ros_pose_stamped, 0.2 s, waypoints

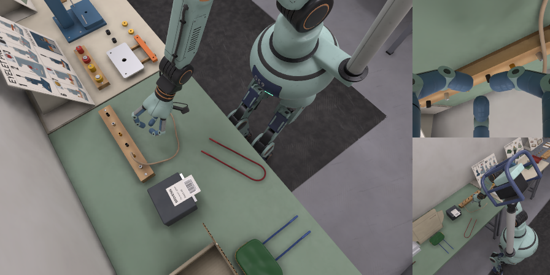R 524 -113 76, 59 -6 -81, 73 47 50, 21, tips 0 -18 133, 16 9 133, -16 9 133. Base. Camera 602 326 856, -24 -33 -91, -76 65 -4
pose: {position: {x: 0.5236, y: -0.1132, z: 0.0755}, orientation: {x: 0.497, y: 0.810, z: 0.134, w: 0.282}}
gripper: {position: 0.0209}
thumb: {thumb_x: 0.0000, thumb_y: -0.0183, thumb_z: 0.1331}
index: {index_x: 0.0161, index_y: 0.0092, index_z: 0.1329}
middle: {middle_x: -0.0160, middle_y: 0.0093, middle_z: 0.1328}
base: {forward: 0.0000, left: 0.0000, turn_left: 0.000}

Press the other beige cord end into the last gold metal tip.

pose: {position: {x: 0.5033, y: -0.1276, z: 0.0750}, orientation: {x: 0.406, y: 0.874, z: 0.069, w: 0.256}}
gripper: {position: 0.0208}
thumb: {thumb_x: 0.0000, thumb_y: -0.0191, thumb_z: 0.1334}
index: {index_x: 0.0160, index_y: 0.0091, index_z: 0.1330}
middle: {middle_x: -0.0158, middle_y: 0.0095, middle_z: 0.1327}
base: {forward: -0.0002, left: -0.0001, turn_left: 0.000}
